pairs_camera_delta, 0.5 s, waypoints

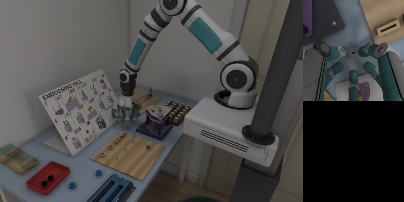R -127 97 1156, -5 89 46, -96 -17 21, 39, tips 0 -27 146, 26 -8 146, 16 22 146, -16 22 146, -26 -8 146. Base. Camera 686, 5 -88 -46

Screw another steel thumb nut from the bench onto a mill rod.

position x=-2 y=+35 z=+18 grip=-8 thumb thumb_x=+0 thumb_y=+4 thumb_z=+0 index index_x=-4 index_y=+1 index_z=+0 middle middle_x=-3 middle_y=-4 middle_z=+0 ring ring_x=+2 ring_y=-3 ring_z=+0 little little_x=+4 little_y=+1 little_z=+0 | base forward=+0 left=+0 turn_left=+0.0
